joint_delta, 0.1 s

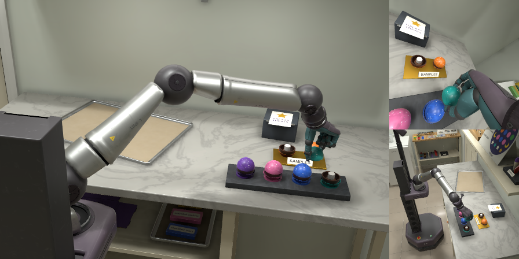R joints 49 58 -35 46 54 54 -45, 455 -614 106, 0 0 -100, 78 -62 0, 31, tips 15 15 124, 15 76 125, 6 45 63, -10 42 56, -22 41 51. Torso joints 615. Base. Camera -783 -416 763, 89 12 -45, 15 -99 4

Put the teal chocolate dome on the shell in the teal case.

R575578508359502539533485t500513498i501487498m500500500r499500500l501499501 B500500500
